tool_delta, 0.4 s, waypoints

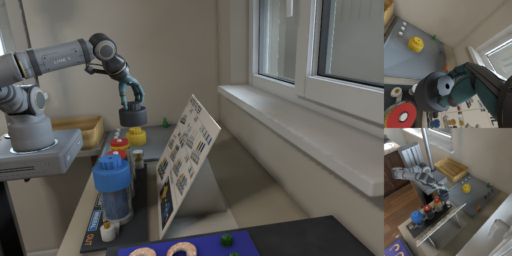R -208 194 923, -1 100 0, 49 0 87, 46, tips 13 10 105, 17 69 105, 3 69 105. Base. Camera 449, -2 29 96, 100 5 0

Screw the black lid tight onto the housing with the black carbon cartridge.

R437406491500499411485t502528494i499480496m501491499 B501500500
